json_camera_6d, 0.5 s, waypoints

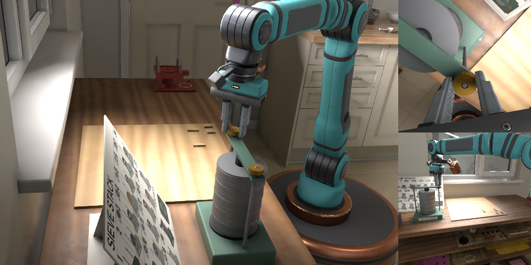R 78 -8 936, -7 89 44, -90 -25 36, 29. Camera 647, 7 -89 -44
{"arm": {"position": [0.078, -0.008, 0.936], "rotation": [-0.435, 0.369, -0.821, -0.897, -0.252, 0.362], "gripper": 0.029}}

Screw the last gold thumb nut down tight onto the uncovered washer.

{"arm": {"position": [0.076, -0.011, 0.938], "rotation": [-0.436, 0.370, -0.820, -0.897, -0.253, 0.363], "gripper": 0.044}}
